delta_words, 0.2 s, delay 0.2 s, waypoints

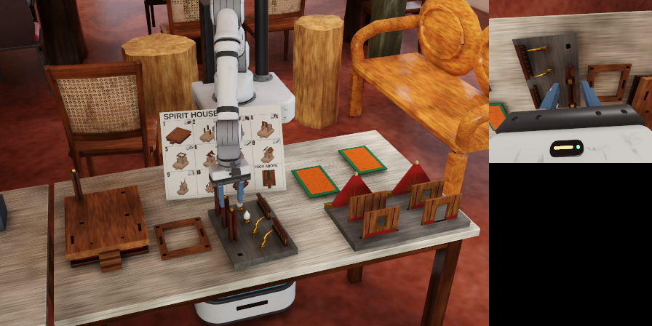R -58 935 1321, 0 100 -1, -94 0 -33, 44. Base. Camera 1105, -1 52 85, 100 2 0

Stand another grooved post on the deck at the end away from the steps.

R right 1 down 27 B500500499
